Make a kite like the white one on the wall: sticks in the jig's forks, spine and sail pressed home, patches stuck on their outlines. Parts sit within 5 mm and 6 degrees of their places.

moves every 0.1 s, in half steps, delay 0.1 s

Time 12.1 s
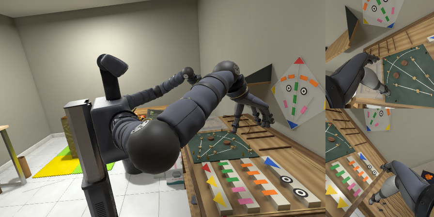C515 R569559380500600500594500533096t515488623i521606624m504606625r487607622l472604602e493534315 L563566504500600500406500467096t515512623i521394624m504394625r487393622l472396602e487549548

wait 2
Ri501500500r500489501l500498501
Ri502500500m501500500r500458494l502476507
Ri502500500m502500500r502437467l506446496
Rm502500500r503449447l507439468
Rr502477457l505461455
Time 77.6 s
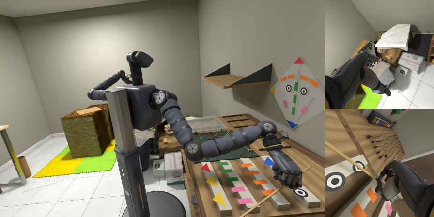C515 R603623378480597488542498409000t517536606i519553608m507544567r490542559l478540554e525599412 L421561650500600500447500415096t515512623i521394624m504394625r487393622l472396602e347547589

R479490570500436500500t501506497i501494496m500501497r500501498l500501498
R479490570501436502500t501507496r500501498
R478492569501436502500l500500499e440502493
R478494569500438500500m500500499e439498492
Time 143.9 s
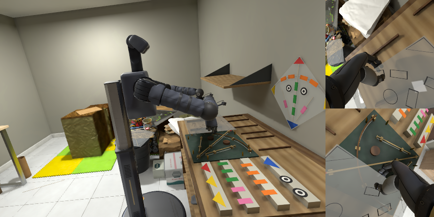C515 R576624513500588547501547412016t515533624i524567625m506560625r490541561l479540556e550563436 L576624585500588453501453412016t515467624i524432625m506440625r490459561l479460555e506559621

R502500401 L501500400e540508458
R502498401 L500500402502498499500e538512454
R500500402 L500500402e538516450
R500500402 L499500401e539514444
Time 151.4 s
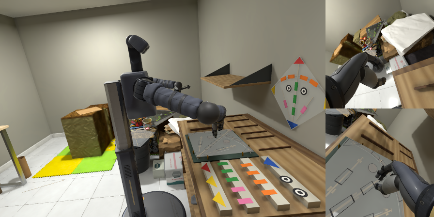C515 R576624500499600503511497599014t515532625i524561625m507561625r490540566l479539559e541555407 L527599630500600499519499402033t515477625i524429626m506429625r490460566l479461559e463538644

R500534504508482498500 L499500503502500499500
hold
hold
R498498501 L499500498
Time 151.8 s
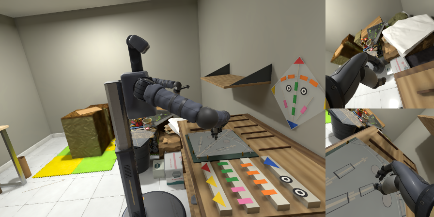C515 R576629501499600508499492600014t515532625i524561625m507561625r490540566l479539559e541559409 L527599631500600500519500402033t515477625i524429626m506429625r490460566l479461559e463537644

hold
R500506500
R500512500
R500516500
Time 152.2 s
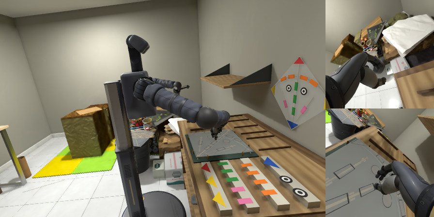C515 R576629501500600508499492600014t515532625i524561625m507561625r490540566l479539559e541559409 L527599630500600500519500402033t515477625i524429626m506429625r490460566l479461559e463537644

R500514500
R499510498
hold
hold
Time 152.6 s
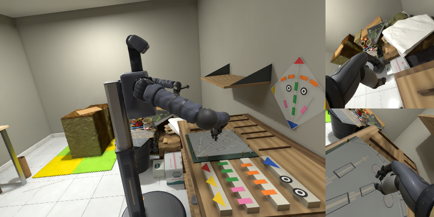C515 R576631501500600509500491600014t515533624i524561625m507561625r490540566l479539559e541560410 L527599630500600500519500402033t515477625i524429626m506429625r490460566l479461559e463537644

R500508500
R500498500
R497486499
R500486500
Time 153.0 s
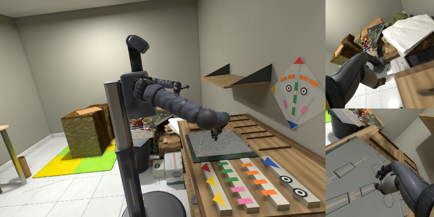C515 R576631501500600508499492600014t515533624i524561625m507561625r490540566l479539559e541560410 L527599630500600500519500402033t515477625i524429626m506429625r490460566l479461559e463538644

R500492500
hold
hold
R500506500
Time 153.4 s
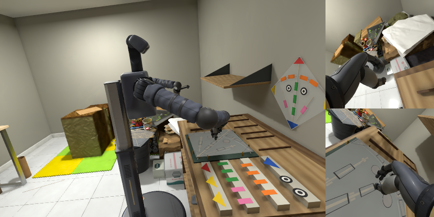C515 R576629501500600508499492600014t515532625i524561625m507561625r490540566l479539559e541559409 L527599630500600500519500402033t515477625i524429626m506429625r490460566l479461559e463538644

R500512500
R500514500
R500512500
R500510500
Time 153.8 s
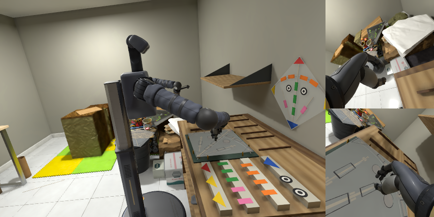C515 R576631502499600508500492600014t515532625i524561625m507561625r490540566l479539559e541560409 L527599630500600500519500402033t515477625i524429626m506429625r490460566l479461559e463537644

R499514498
hold
hold
R500514500
R498516501
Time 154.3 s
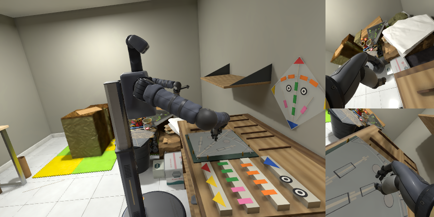C515 R576631501500600508500492600014t515533624i524561625m507561625r490540566l479539559e540560410 L527599630500600500519500402033t515477625i524429626m506429625r490460566l479461559e463537644

hold
hold
R498508501
R498500501e501492497
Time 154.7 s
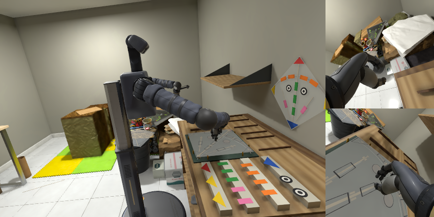C515 R576631501500600508500492600014t515533624i524561625m507561625r490540566l479539559e541560410 L527599630500600500519500402033t515477625i524429626m506429625r490460566l479461559e463538644

R500492500t500499500
R500484500
hold
R499494498
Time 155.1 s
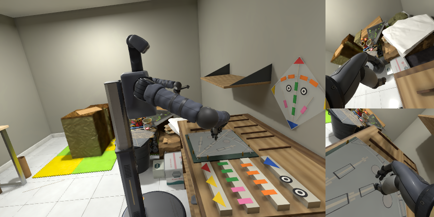C515 R576629502500600508499492600015t515532624i524561625m507561625r490540566l479539559e541559409 L527599630500600500519500402033t515477625i524429626m506429625r490460566l479461559e463537644

hold
hold
hold
R500492500e500492500 L500492500e500492500
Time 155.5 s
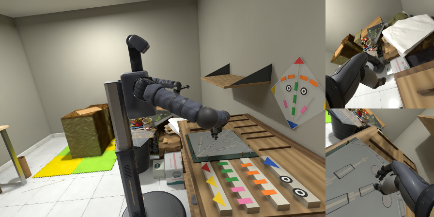C515 R576629501500600508499492600015t515532624i524561625m507561625r490540566l479539559e541558409 L527599630500600500519500402033t515477625i524429626m506429625r490460566l479461559e463537644

R498478501e500478500 L500478500e500478500
R500464500e500462500 L500464500e500462500
R499452498e499454498 L499452498e500454500
R500444500e501448497 L499444498e498450501
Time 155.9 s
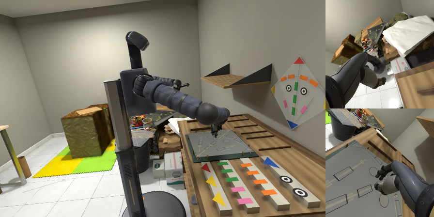C515 R576623501500600508500492600015t515532624i524561625m507561625r490540566l479539559e541554409 L527593630500600500519500402033t515477625i524429626m506429625r490460566l479461559e463533644

R500446500e501450497 L500446500e498452501
R500452500e501454497 L498452501e500456500
R500460500e499462498 L500460500e500460500
R500464500e500464500 L500464500e500462500
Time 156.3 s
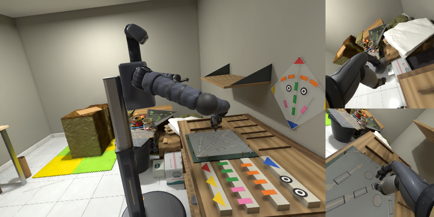C515 R576612501500600508500492600015t515532624i524561625m507561625r490540566l479539559e541543409 L527582630500600500519500402033t515477625i524429626m506429625r490460566l479461559e463523644

R500464500e500464500 L500464500e500464500
R500466500e500464500 L500464500e500464500
R500464500e500464500 L500464500e500464500
R500464500e500464500 L500466500e500464500
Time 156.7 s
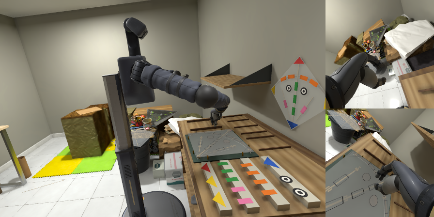C515 R576605501500600508500492600015t515532624i524561625m507561625r490540566l479539559e541536408 L527574630500600500519500402033t515477625i524429626m506429625r490460566l479461559e463515644

R500470500e498466501 L500470500e500466500
R500482500e499474503 L500482500e502472499
hold
hold
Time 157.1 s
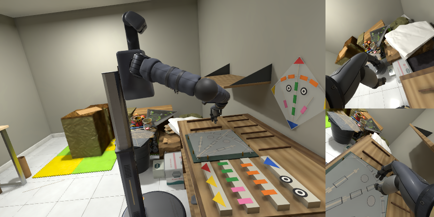C515 R576599501500600508499492600015t515532624i524561625m507561625r490540566l479539559e541528409 L527569630500600500518500402033t515477625i524429626m506429625r490460566l479461559e463507644

hold
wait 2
Rt500499501i500502501m500499500
Rt500490502i499513503m499493494
Rt500475502i498529502m498482476
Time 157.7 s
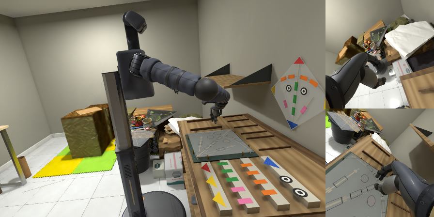C515 R576599501500600508499492600016t515531625i524563626m507561625r490540566l479539559e541528409 L527569630500600500519500402033t515477625i524429626m506429625r490460566l479461559e463507644

Rt500463499i495536498m499484461
Rt501466497i493530496m500493461
Ri494517496m501498476
Rt500491498i496507498
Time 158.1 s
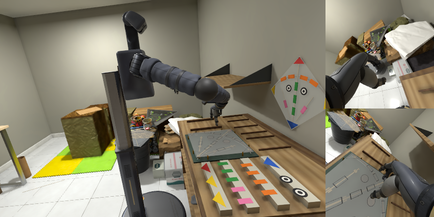C515 R576599501500600508499492600059t515497625i519599626m505543586r490540566l479539559e541528409 L527569630500600500519500402033t515477625i524429626m506429625r490460566l479461559e463507644

Rm501500495
hold
R497504490500492500500t500512501i500492502
R493510472500480500500t500516502i500488502
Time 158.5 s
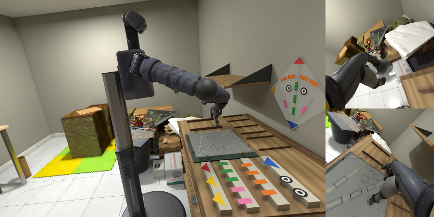C515 R576599501500600508500492600072t515488623i515606624m506544575r490540566l479539559e541528409 L527569630500600500519500402033t515477625i524429626m506429625r490460566l479461559e463507644

R491516457500472500500t500515501i500488501
R489518451500468500500t500512500i500488500 L499498498
R487518450500466500500t500510500i500489500
R487516450500466500500t500513500i500488500
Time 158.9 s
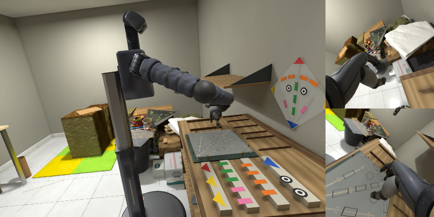C515 R574603492498600508478492597044t515507625i515589626m506544574r490540566l479539559e538531406 L527569630500600500519500402033t515477625i524429626m506429625r490460566l479461559e463507644

R489516451500466500500t500512500i500489500
R489518451500466500500t500510500i500489500
R488518452500466500500t500508500i500489500
R489518451498466501500t500503499i500494499e501496502
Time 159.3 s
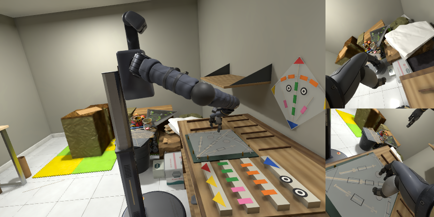C515 R571607482496600508455491589024t515521625i515575626m506544574r490540566l479539559e537532405 L527569630500600500519500402033t515477625i524429626m506429625r490460566l479461559e463507644

R489518451498466501500t502517496i502482496m500500497r500500498l500500498e505494504
R488518452497468499500t500502499i500497499m499500500r500500501l501500500
R488518452494468497500t501513497i501487497m500500498r500500499l501500499
R488518452489468497500t499494502i499507502m500500502r500500501l500500501
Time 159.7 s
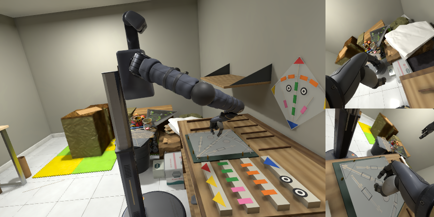C515 R569610472495600506437492577006t516531623i517562623m506544573r490540565l479539558e537532406 L527569630500600500519500402033t515477625i524429626m506429625r490460566l479461559e463507644

R489518453486468496500i499506502m500500501l500500501
R487518454484468493500
R486518453481468491500
R486516453480470489500
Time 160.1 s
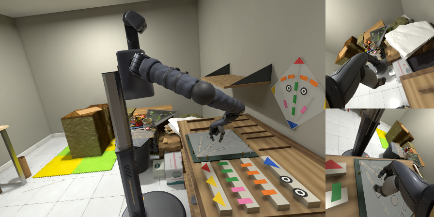C515 R567614462498600496420501560014t515526624i515567625m506544574r490540566l479539560e537531406 L527569630500600500519500402033t515477625i524429626m506429625r490460566l479461559e463507644

R484518454479470484500
R484518454478470483500
R484518454477470481500
R484518454476470479500e497484488
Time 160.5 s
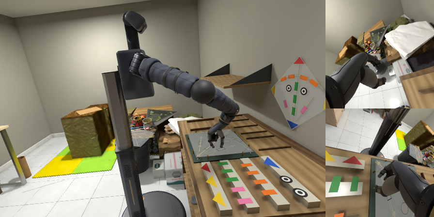C515 R564618451511598482410518539015t515526625i515568626m506544574r490540566l479539560e537529403 L527569630500600500519500402033t515477625i524429626m506429625r490460566l479461559e463507644

R484520454477472476500
R484518454476472475500
R482524457477474476500
R485532462481478479500
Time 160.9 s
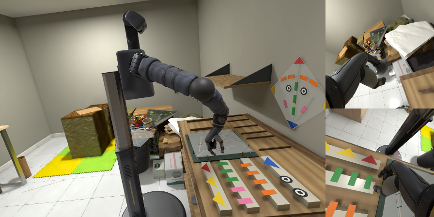C515 R562622441533590470409538514015t515525625i515568626m506544574r490540566l479539560e535527400 L527569630500600500519500402033t515477625i524429626m506429625r490460566l479461559e463507644

R489538474486484485500
R496540489
R503534498
R512522500
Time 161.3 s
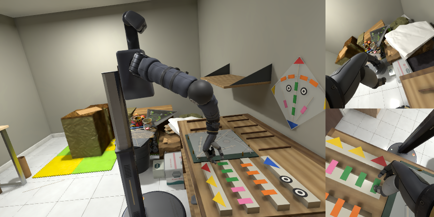C515 R560630435546582466413549499015t515525625i515568626m506544574r490540566l479539560e534530401 L527569630500600500519500402033t515477625i524429626m506429625r490460566l479461559e463507644

R513510499
hold
R500500500
hold
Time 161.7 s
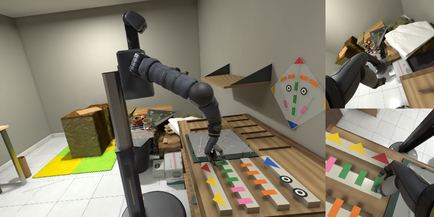C515 R562632435546582466413549499015t515525625i515568626m506544574r490540566l479539560e534531402 L527569630500600500519500402033t515477625i524429626m506429625r490460566l479461559e463507644

hold
R501500502t500506500i500495500
R499502503
R499500503t500506500i500494500
R500496500t500505500i500494500
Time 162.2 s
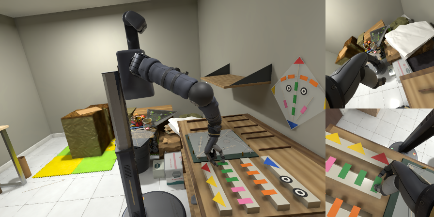C515 R562632435546582466413549499010t515529625i515565626m506544574r490540566l479539560e535531402 L527569630500600500519500402033t515477625i524429626m506429625r490460566l479461559e463507644

R500494500t500505500i500494500
R500494500t500505500i501494500
R500494500t500505500i501494500
R500494500t500505500i501494500
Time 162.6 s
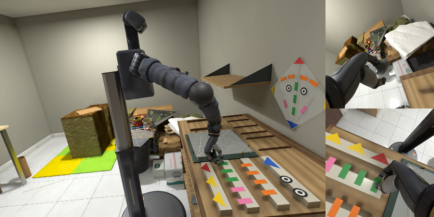C515 R562631435546582466413549499000t515535625i516558626m506544574r490540566l479539560e535531402 L527569630500600500519500402033t515477625i524429626m506429625r490460566l479461559e463507644

R500494500t500505500i501494500
Rt500503499i500497499
Rt500506498i501493498m500500499r500500499l500500499
R500498500t501510496i502489496m500500497r500500497l500500497
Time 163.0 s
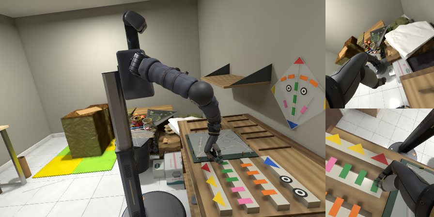C515 R562630435546582466413549499000t515540625i516553626m506544574r490540566l479539560e534530402 L527569630500600500519500402033t515477625i524429626m506429625r490460566l479461559e463507644

Rt501509497l501500497
R502498499m500500497r500500497
R503492498m500500497r500500497l501501498
R506482499m500500497l501500498
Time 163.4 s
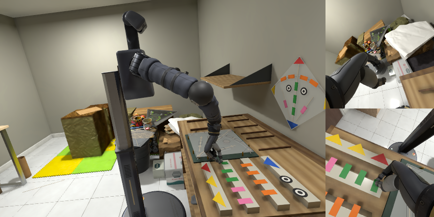C515 R562630435546582466413548499000t515541624i518551626m506544571r490540563l479539557e534530401 L527569630500600500519500402033t515477625i524429626m506429625r490460566l479461559e463507644

R507470500m500500497r500500497l500500498
R509464507500504500500m500500497r500500497l500500498
R515464529501526495500
R525470557503550489500m500500497r500501497l500501498
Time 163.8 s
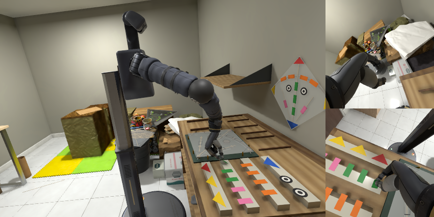C515 R564623436545582464413549502000t515541624i518551625m506544567r490540559l479540554e535527401 L527569630500600500519500402033t515477625i524429626m506429625r490460566l479461559e463507644

R530482582503570485500
R533494596502584483500e535522563
R534502601502590483500m500501498r499501499l500501499
R537502599500590484500
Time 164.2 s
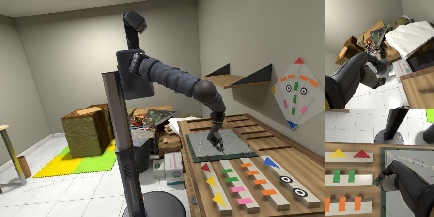C515 R569620450533579447428557540000t515541624i518551625m506544564r490541557l479541552e540531409 L527569630500600500519500402033t515477625i524429626m506429625r490460566l479461559e463507644

R535502595497590488500
R536500593497590490500r500502499
R535500591498590492500
R535500591497590495500e517512576
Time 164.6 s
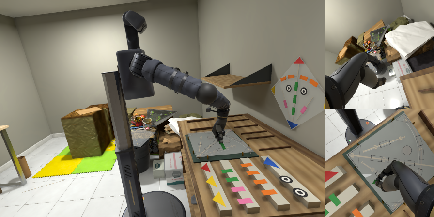C515 R575620471499576435473563573000t515541624i518551625m506545563r490542556l478541551e546536426 L527569630500600500519500402033t515477625i524429626m506429625r490460566l479461559e463507644

R536500588499590498500e514508575
R536500585501590497500e508508569
R535500584501592497500e503508563
R533502580502590499500e501506560
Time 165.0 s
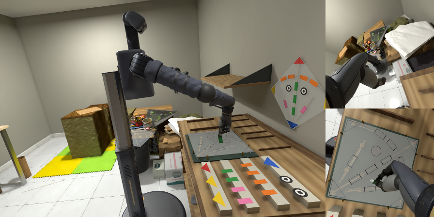C515 R582620490460575448525564573000t515541624i518551625m506545563r490543556l478541551e548539442 L527569630500600500519500402033t515477625i524429626m506429625r490460566l479461559e463507644

R528508572502580499500
R523518559499566498500
R514528536499540498500
R505532513501516497500
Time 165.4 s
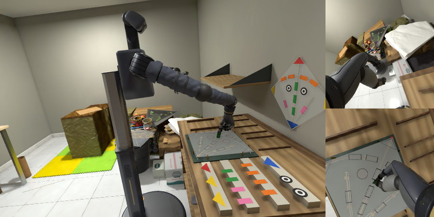C515 R587623508437575481563564544000t515541624i518551625m506545563r490543556l478541551e548541457 L527569630500600500519500402033t515477625i524429626m506429625r490460566l479461559e463507644

R505526504506504494500
R508518505507500491500
R505510501t502509497
hold
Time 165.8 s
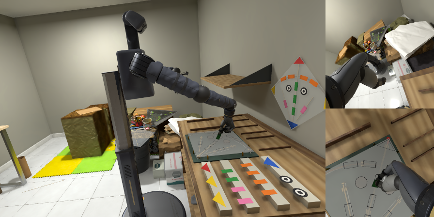C515 R589628510439578486567560543000t515541624i518551625m506545563r490543556l478541551e546543458 L527569630500600500519500402033t515477625i524429626m506429625r490460566l479461559e463507644

R500500500502500499500
hold
hold
R503506501509496492500t502507498i500492497
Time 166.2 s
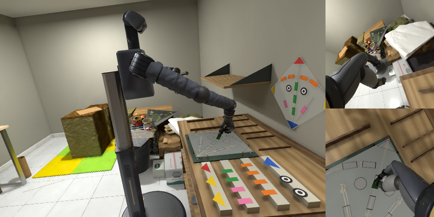C515 R589628510440578487567559544000t516541624i518551625m506545563r490543556l478541551e546543458 L527569631500600500519500402033t515477625i524429626m506429625r490460566l479461559e463507644

R504512500518492483500t502505498i500494498m500500501r500500501
R501510495522494478500t502504499i500495499m500499502r500499502l501500501
R496506493525498476500t502503499i501496499m500499504r500499503l501499502
R494502494530500476500t501503499m500499504r500499503l501499503
